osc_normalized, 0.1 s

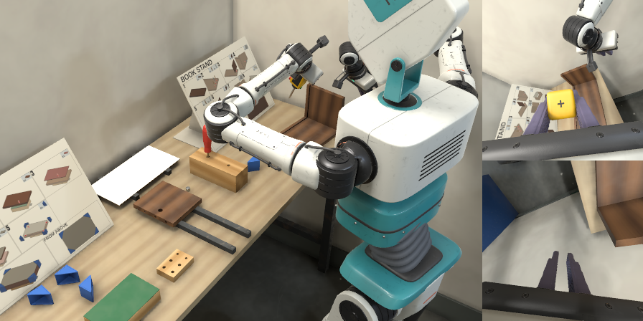R 435 -435 954, -13 -48 -87, 96 -27 0, 19. L 511 -151 1149, 49 -66 -58, -86 -23 -46, 42. Base. Camera -538 1021 1947, 61 -53 -59, -65 -76 0

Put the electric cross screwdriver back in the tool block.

[0.000, 0.000, 0.000, 0.000, 0.000, 0.000, 0.71, 0.067, 0.058, -0.126, 0.017, 0.173, 0.147, 0.50, 0.000, 0.000, 0.000]
